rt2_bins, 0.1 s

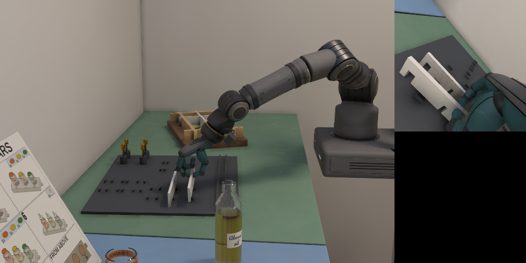R 531 377 889, 0 0 -100, 100 6 0, 0, tips 15 31 90, 16 46 91, 6 37 54. Base. Camera 368 1724 1370, 11 -96 -25, -99 -11 -1

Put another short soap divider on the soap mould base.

0 128 121 143 128 128 127 254 128 128 128 128 128 128 128 128 128 128 128 128
